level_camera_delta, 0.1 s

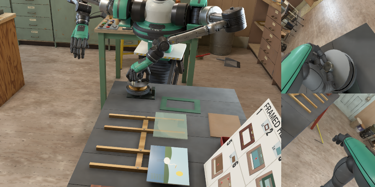R -260 480 1366, 0 100 -1, -2 -1 -100, 96, tips 15 -31 111, 21 125 111, 4 126 113, -13 126 109, -29 121 88. L 6 578 1247, 1 100 2, 100 -1 9, 15, tips 18 -26 106, 18 -69 108, 7 -44 73, -10 -41 64, -21 -39 59. Base. Camera 644, 1 45 89, 100 -3 0

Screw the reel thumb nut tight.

R500500500t499501501m500500500r500500500l500501499 L500500501500468500501t500500500i500501500m500500500r500501501l500500500
